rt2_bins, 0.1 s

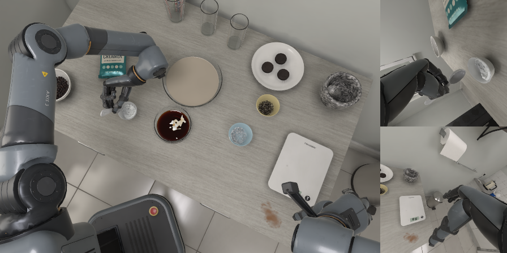R 618 3 406, 0 0 -100, 100 0 0, 96, tips 17 -13 122, 29 106 123, 6 107 125, -18 107 121. L 203 476 119, -58 -66 -47, 70 -70 13, 0, tips 17 -40 124, 24 -55 125, 6 -53 123, -14 -43 57. Camera 364 109 1053, 6 23 -97, 95 -32 -1

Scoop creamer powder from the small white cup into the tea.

0 128 128 128 128 128 128 0 128 128 128 128 128 128 128 128 128 128 128 128 129 129 122 129 129 128 255 128 128 128 128 128 128 128 128 128 128 128 128
